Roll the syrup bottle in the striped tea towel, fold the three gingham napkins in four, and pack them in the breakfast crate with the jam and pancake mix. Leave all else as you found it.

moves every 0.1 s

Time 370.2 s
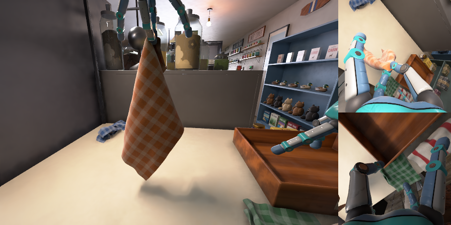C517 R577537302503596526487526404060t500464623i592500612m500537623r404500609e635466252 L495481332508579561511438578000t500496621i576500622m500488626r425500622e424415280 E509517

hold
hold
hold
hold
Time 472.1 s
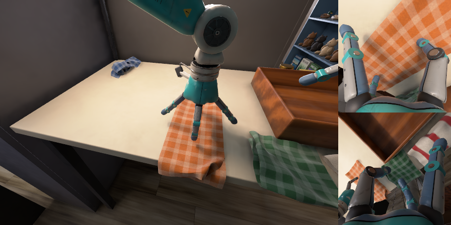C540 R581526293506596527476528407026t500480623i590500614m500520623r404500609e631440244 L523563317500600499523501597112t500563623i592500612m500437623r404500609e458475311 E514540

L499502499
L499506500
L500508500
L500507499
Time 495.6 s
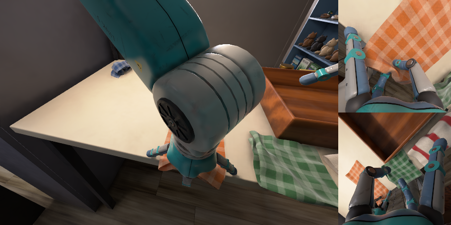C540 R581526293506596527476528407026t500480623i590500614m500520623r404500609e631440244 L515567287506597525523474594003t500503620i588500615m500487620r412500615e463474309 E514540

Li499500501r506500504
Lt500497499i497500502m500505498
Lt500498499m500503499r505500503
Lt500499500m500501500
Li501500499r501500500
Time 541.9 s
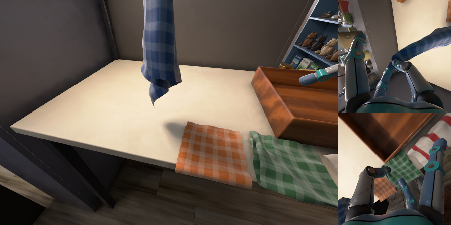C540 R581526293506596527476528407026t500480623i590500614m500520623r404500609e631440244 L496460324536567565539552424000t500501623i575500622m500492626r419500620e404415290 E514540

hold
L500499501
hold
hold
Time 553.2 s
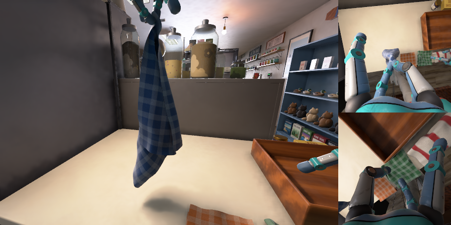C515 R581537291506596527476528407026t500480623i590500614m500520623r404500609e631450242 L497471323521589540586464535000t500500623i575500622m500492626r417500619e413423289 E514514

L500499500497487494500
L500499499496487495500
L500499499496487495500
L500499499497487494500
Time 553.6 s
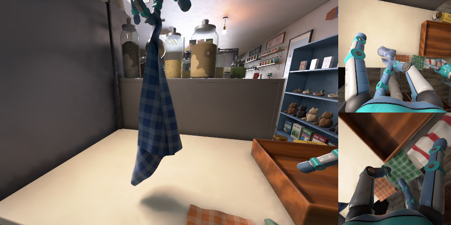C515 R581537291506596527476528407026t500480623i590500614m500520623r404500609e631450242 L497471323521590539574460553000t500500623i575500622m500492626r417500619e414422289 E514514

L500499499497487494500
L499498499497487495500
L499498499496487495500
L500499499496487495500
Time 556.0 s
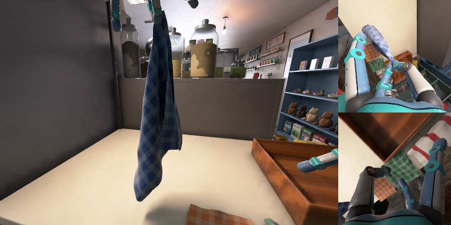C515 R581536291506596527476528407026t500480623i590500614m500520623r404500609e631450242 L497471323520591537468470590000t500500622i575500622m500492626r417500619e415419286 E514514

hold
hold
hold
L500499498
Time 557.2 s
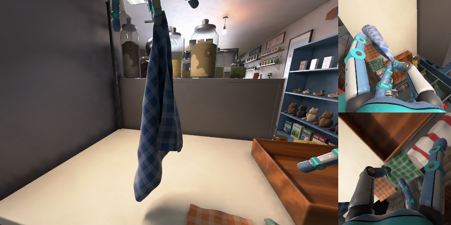C515 R581536291506596527476528407026t500480623i590500614m500520623r404500609e631450242 L497471323520591537469470590000t500500622i575500622m500492626r417500619e415419286 E514514

hold
hold
hold
hold
hold
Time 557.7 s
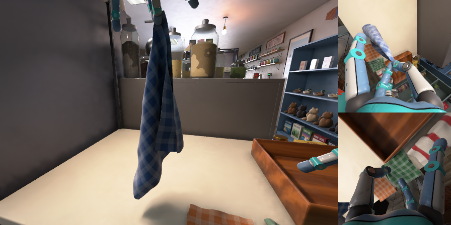C515 R581536291506596527476528407026t500480623i590500614m500520623r404500609e631450242 L497471323520591537469470590000t500500622i575500622m500492626r417500619e415419286 E514514

R495497500503501504500t500499500m500501500 L499498500499496498500
R490496502505503508500 L500498501498491496500e501497497
R488495502506504510500 L500499502498489496500
R488496502506504511500 L500499502498489496500
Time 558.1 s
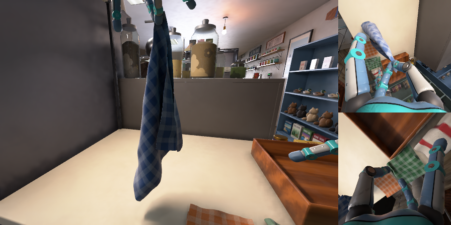C514 R576535292497594534469531410028t500479623i590500614m500521623r404500609e632451240 L497471324520591537456474586000t500500622i575500622m500492626r417500619e415418286 E514514

R488496502506503510500 L500499503497489496500
R488496503506503510500 L500498503497490496500
R488496503506504510500 L500499503498490496500
R488496503506504510500 L500499502498489495500
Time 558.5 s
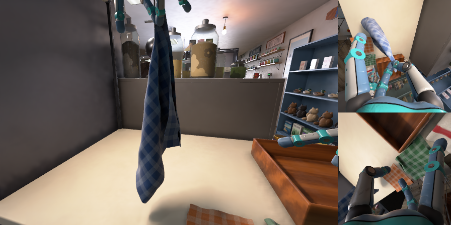C515 R571534294485589542459533415028t500479623i590500614m500521623r404500609e635454237 L497471325520591537442480579000t500500622i575500622m500492626r417500619e416418286 E514514

R487497502506503510500 L500498502498489495500
R487497502506503510500 L500498502497489496500
R488497503506504510500 L501498502497490496500
R488497504507504511500 L501499502498490495500
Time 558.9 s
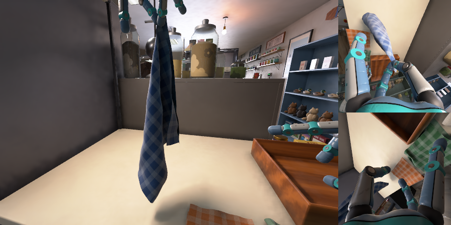C515 R565533296474582551450533420028t500479623i590500614m500521623r404500609e637458236 L498471327520591537429488569000t500500622i575500622m500492626r417500619e417418286 E514514

R488498503507503510500 L500499502498490495500
R487498502506503510500 L499499502498489496500
R487498503506504510500 L500498502498489496500
R487498504506504510500 L501498502497489496500
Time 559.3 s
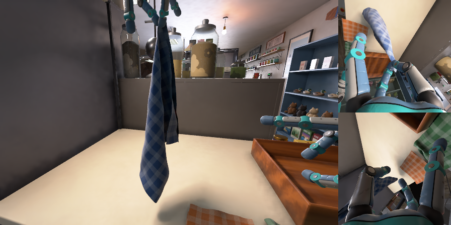C514 R560532297466573559441532426028t500479623i590500614m500521623r404500609e639466236 L498471328520591537418495557000t500500622i575500622m500492626r417500619e417417286 E514514

R487499503506503510500 L501499502497490496500
R487499503506503511500 L500499502498490496500
R487499503505502511500 L500499502498489495500
R487499504503501512500 L500498502498489495500
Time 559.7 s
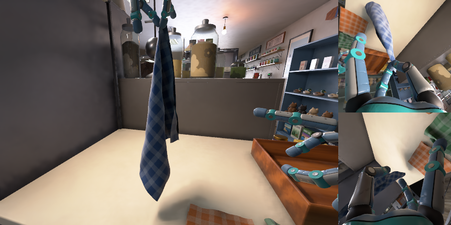C514 R554532299457562566433527431028t500479623i590500614m500521623r404500609e640475235 L498471329520590537410502544000t500500622i575500622m500492626r417500619e418417286 E514514

R487500504501501513500 L500498502497490496500
R487500504501500513500 L500499502497490496500
R487500504502500513500 L500499502498489496500e503496498
R487500504502500513500 L500498502498489496500
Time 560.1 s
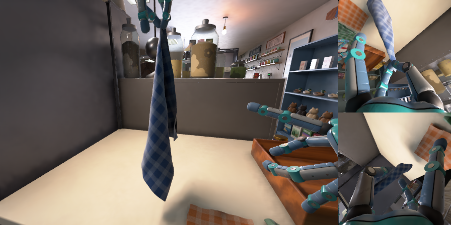C515 R548532301446551567429515431028t500479623i590500614m500521623r404500609e640484235 L498471330520591537405509529000t500500622i575500622m500492626r417500619e419417285 E514514

R487500504501500513500 L500498501497490495500
R486500504501500513500 L500499502497490495500
R486500505502500512500 L500499502498489496500
R486501505502500512500 L501498501498489496500
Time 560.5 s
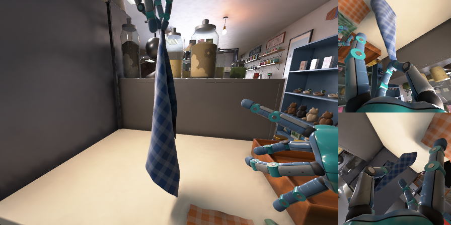C515 R542533304437539567427502431028t500479623i590500614m500521623r404500609e638495234 L498471332520591537402516513000t500500622i575500622m500492626r417500619e419416285 E514514

R487501505502501513500 L501498501498490496500
R486501504501501513500 L500499502498490496500
R486501504501500513500 L499499502497489496500
R486501505502500513500 L500498501497489495500e505493492
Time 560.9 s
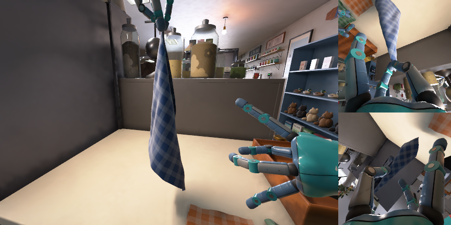C515 R536533306431525568428489432028t500479623i590500614m500521623r404500609e634509231 L498471333520591537403523497000t500499622i575500622m500492626r417500619e420416285 E514514

R486501505502500513500 L501499501498490495500e511483483
R486501505501500513500 L501498500498490496500e516479478
R486501505501500513500 L501498500497490496500e518481478
R486502505502500512500 L501499501498490496500e517485481
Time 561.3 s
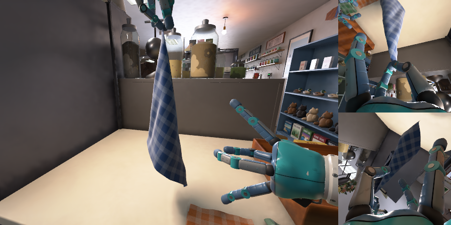C514 R530534309428510568431476431028t500479623i590500614m500521623r404500609e627524229 L499471334520591537406528481000t500499622i575500622m500492626r417500619e426408277 E514514

R491501503501500507500 L500498502499494497500
L499498500
hold
hold
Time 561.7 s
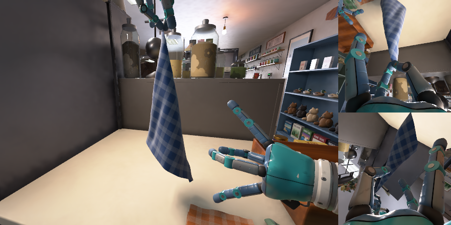C515 R528534309427507568432474431028t500479623i590500614m500521623r404500609e624528227 L498471334521591537407530478000t500499622i575500622m500492626r417500619e428406274 E514514

hold
hold
hold
hold
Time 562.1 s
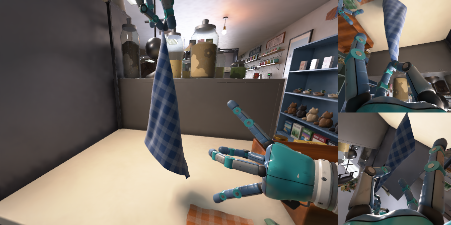C515 R528534309427507568432474431028t500479623i590500614m500521623r404500609e624528227 L499471334520591537407530478000t500499622i575500622m500492626r417500619e428406274 E514514

hold
hold
hold
hold
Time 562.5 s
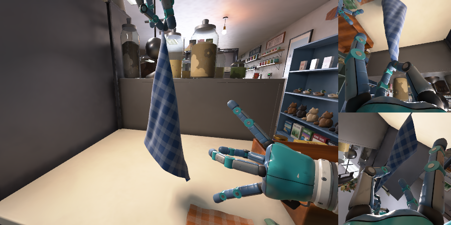C515 R528534309427507568432474431028t500479623i590500614m500521623r404500609e624528227 L498471334520591537407530478000t500499622i575500622m500492626r417500619e428406274 E514514

hold
hold
hold
hold
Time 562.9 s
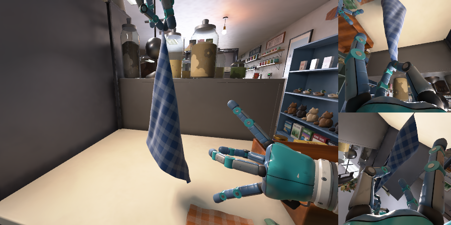C515 R528534309428507568432474431028t500479623i590500614m500521623r404500609e624528227 L499471334520591537407530478000t500499622i575500622m500492626r417500619e428406274 E514514

hold
hold
hold
hold
hold
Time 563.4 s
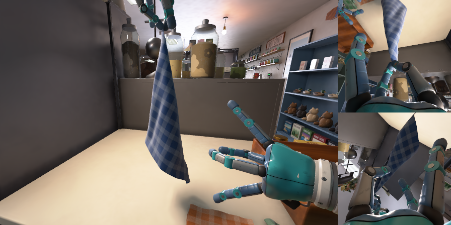C515 R528534309428507568432474431028t500479623i590500614m500521623r404500609e624528227 L499471334520591537407530478000t500499622i575500622m500492626r417500619e428406274 E514514

hold
hold
hold
hold
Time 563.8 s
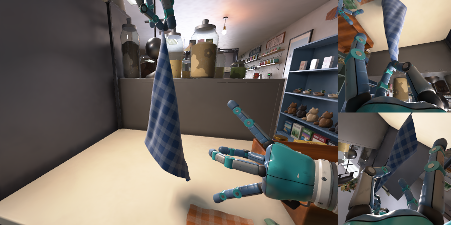C515 R528534309428507568432474431028t500479623i590500614m500521623r404500609e624528227 L499471334520591537407530478000t500499622i575500622m500492626r417500619e428406274 E514514

hold
hold
hold
hold
R502498504500497500500
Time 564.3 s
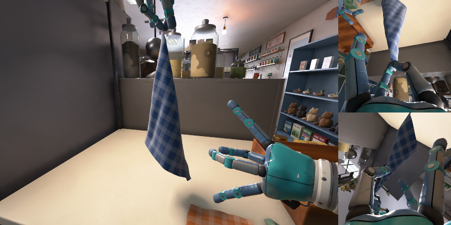C515 R528534309428507568432474431028t500479623i590500614m500521623r404500609e624528227 L499471334520591537407530478000t500499622i575500622m500492626r417500619e428406274 E514514

R505497509500494500500
R506497512500492500500
R505497512500492501500
R505497511500492500500
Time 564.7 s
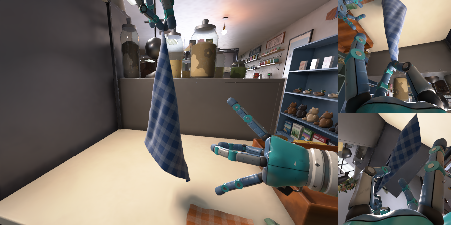C515 R530533314421507561440474424028t500479623i590500614m500521623r404500609e627521233 L499471334520591537407530478000t500499622i575500622m500492626r417500619e428406274 E514514

R504497510500492500500
R504497511500492500500
R504497511500492500500
R503497511500492500500
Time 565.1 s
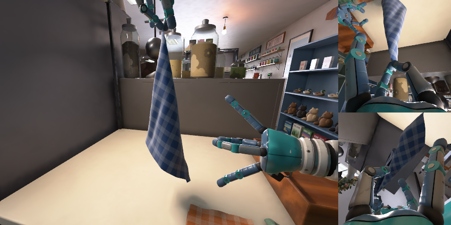C515 R532533318414507551449474418028t500479623i590500614m500521623r404500609e627513240 L499471334520591537407530478000t500499622i575500622m500492626r417500619e428406274 E514514

R503498510500493500500
R502498510500493500500
R501498510500493500500
R498499511500493500500
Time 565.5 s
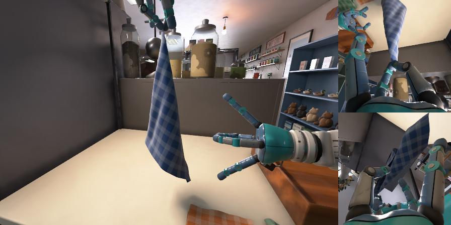C515 R533533323409507541459474413028t500479623i590500614m500521623r404500609e625508247 L499471334520591537407530478000t500499622i575500622m500492626r417500619e428406274 E514514

R497499511500493500500
R495498511501493500500
R494498511500493500500
R493499511500493500500
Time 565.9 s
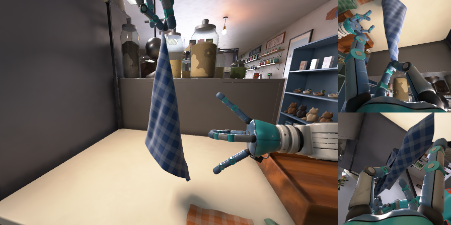C515 R531533328405507531468474409028t500479623i590500614m500521623r404500609e620506254 L499471334520591537407530478000t500499622i575500622m500492626r417500619e428406274 E514514

R492499511500493500500
R490499511500493499500
R491498510500494499500
R494498506500496500500
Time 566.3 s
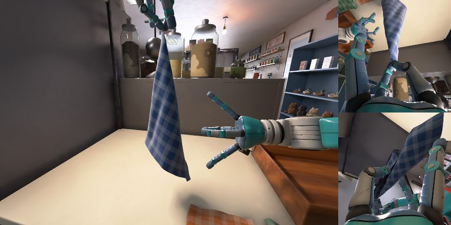C515 R527533332403507521478474406028t500479623i590500614m500521623r404500609e612504261 L499471334520591537407530478000t500499622i575500622m500492626r417500619e428406274 E514514

hold
hold
hold
R499497499500499498500t500495500m500504500 L499499497e503497495
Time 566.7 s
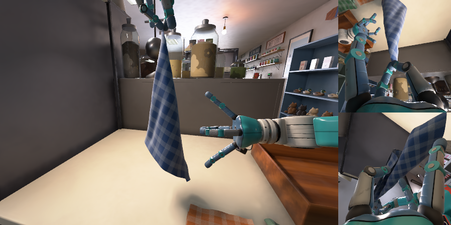C515 R526533333402507520479474406028t500479623i590500614m500521623r404500609e611504262 L499471334520591537407530478000t500499622i575500622m500492626r417500619e428406274 E514514

R498497500499497496500t500487500m500513500 L499499495
R497496500498496495500t500479500m500521500 L499498493
R497497499498496495500t500479500m500523500 L498498493
R497497500499497496500t500485500 L498499494
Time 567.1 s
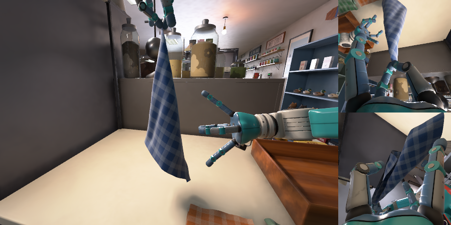C515 R526532333402514515482473405064t500461623i590500614m500538623r404500609e609500264 L498471332520591537407530478000t500499622i575500622m500492626r417500619e428405272 E514514

R497497500499497496500m500509500 L499499494e502496494
R497498499498496495500 L499498493e502495493
R497497500498496495500 L498498493e501496494
R496498500498496496500 L498499494
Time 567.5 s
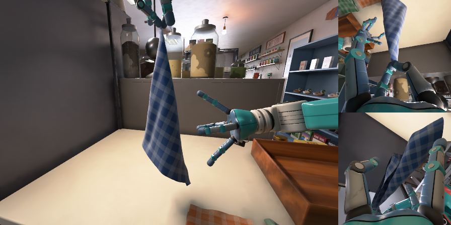C514 R524532333403521509485472405080t500453623i590500614m500546623r404500609e607496267 L498471330520591537407530478000t500499622i575500622m500492626r417500619e428403269 E514514

R496497500499496496500 L498499494
R497498500499497495500 L499498494
R496498500498497495500 L499498494
R496498500498497496500 L498499494e502497494
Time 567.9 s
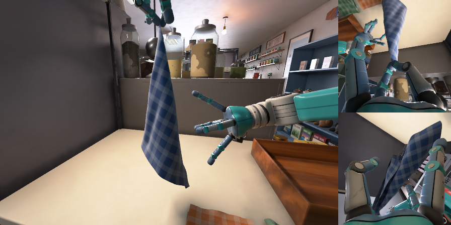C515 R523532333404527504488470405080t500453623i590500614m500546623r404500609e604492270 L497471327520591537407530478000t500499622i575500622m500492626r417500619e428403268 E514514

R496498500500497496500 L498499495
R496499500500497496500 L499498494
R496499500500497496500 L499499494
R496499500500496496500 L498499494
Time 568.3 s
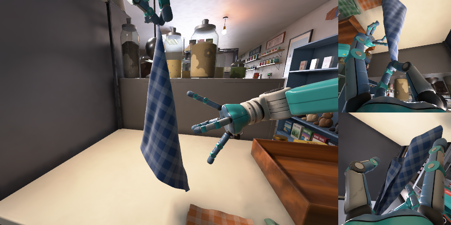C515 R521532334405533499491470405080t500453623i590500614m500546623r404500609e600490272 L497471326520591537407530478000t500499622i575500622m500492626r417500619e428401266 E514514

R495499501500497496500 L498498494e501497494
R495499501499497496500 L499498494
R496499500499497496500 L499499494
R495499500500497496500 L499499495
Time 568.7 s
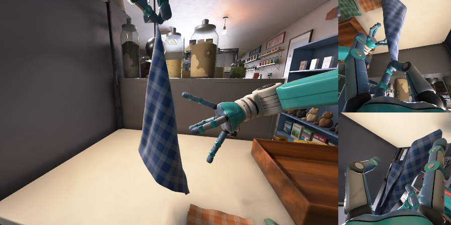C514 R519532334408538494494470405080t500453623i590500614m500546623r404500609e596488274 L496471323520591537407530478000t500499622i575500622m500492626r417500619e428400264 E514514

R495499501500497496500 L499498495
R495500500500497496500 L499498494
R495501500500497495500 L499498494e502497494
R494500500500497495500 L498499494
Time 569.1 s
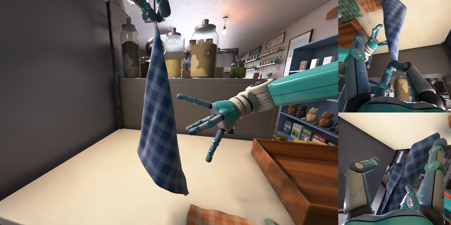C515 R518533334411544490496470405080t500453623i590500614m500546623r404500609e591487276 L496471322521591537407530478000t500499622i575500622m500492626r417500619e428400262 E514514

R494500501499497496500 L498499495
hold
hold
hold
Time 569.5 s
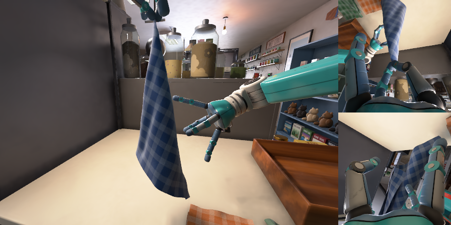C515 R516534335413547487498469405080t500453623i590500614m500546623r404500609e587486277 L495471321520591537407530478000t500499622i575500622m500492626r417500619e428399261 E514514

hold
hold
hold
hold
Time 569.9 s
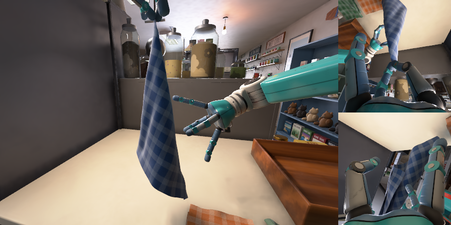C515 R516534335413547487498469405080t500453623i590500614m500546623r404500609e587486277 L495471321520591537407530478000t500499622i575500622m500492626r417500619e428399261 E514514

hold
hold
hold
hold
